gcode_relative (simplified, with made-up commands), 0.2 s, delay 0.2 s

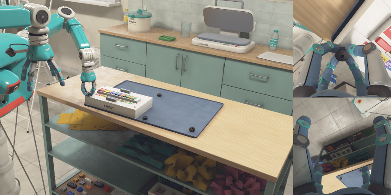R 392 -149 367, 0 0 -100, 0 100 0, 126, tips 0 -73 123, 72 0 123, 0 72 123, -72 0 123. L 285 429 72, 0 0 -100, 38 93 0, 18, tips 0 16 121, 16 0 122, 0 -15 122, -16 0 122. Base. Camera 969 -1023 756, -22 89 -40, 97 26 4

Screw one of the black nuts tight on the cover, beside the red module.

T2 G91 G1 X-0.4 Y-0.2 Z-0.1 A0.2 B0.0 C-23.7 S3.3
T2 M100 (index) -1.1 -1.0 -2.0
T2 M100 (middle) 0.0 1.0 -2.0
T2 M100 (ring) 0.6 -0.5 -1.0
